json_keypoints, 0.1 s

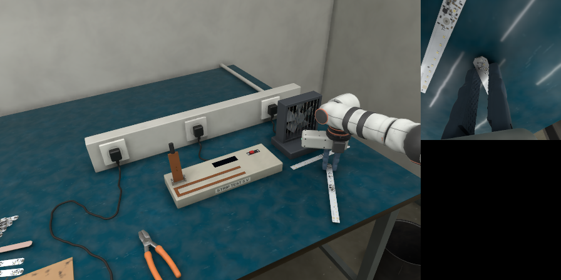R 295 -604 19, 0 0 -100, -96 -27 0, 17. Camera 232 224 637, 44 -71 -55, -87 -48 -7
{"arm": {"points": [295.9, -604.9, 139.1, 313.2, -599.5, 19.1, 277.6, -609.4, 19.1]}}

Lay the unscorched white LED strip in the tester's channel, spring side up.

{"arm": {"points": [312.6, -596.2, 154.6, 327.5, -593.2, 34.7, 298.3, -599.6, 34.6]}}
